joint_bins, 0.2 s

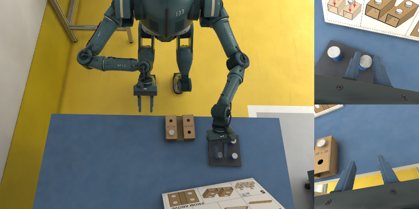R joints 74 35 -78 118 26 -88 -102, 541 -98 64, 82 0 -58, 0 -100 -1, 45. L joints 78 24 -63 56 41 -65 -142, 754 244 74, 71 10 -70, 14 -99 0, 25. Torso joints 298. Base. Camera 956 -18 1162, -37 -2 -93, -2 100 -2

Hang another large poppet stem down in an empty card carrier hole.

128 128 128 128 128 128 128 104 134 128 130 131 131 120 126 32 128 128 128 128
